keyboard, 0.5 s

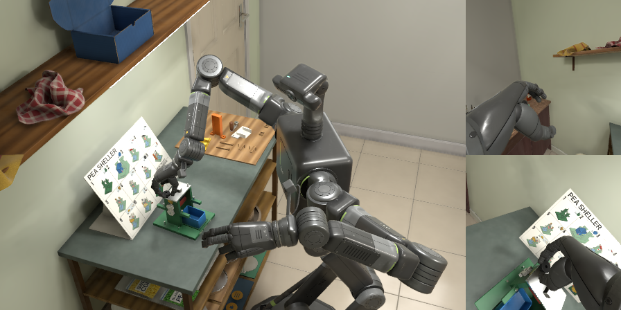R -281 1217 1416, 0 100 0, -100 0 10, 19, tips 6 30 123, 22 57 122, 5 72 126, -10 43 56, -22 42 51. L -61 875 848, -67 65 35, 73 50 47, 61, tips 15 -8 124, 24 -85 125, 6 -85 125, -10 -40 66, -21 -39 59. Base. Camera 1382, -2 59 80, 100 3 0

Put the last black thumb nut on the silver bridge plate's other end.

R> z13 thumb 6 -3 1 index 1 9 2 middle 1 -3 0 ring 0 -1 5 little 0 -2 5
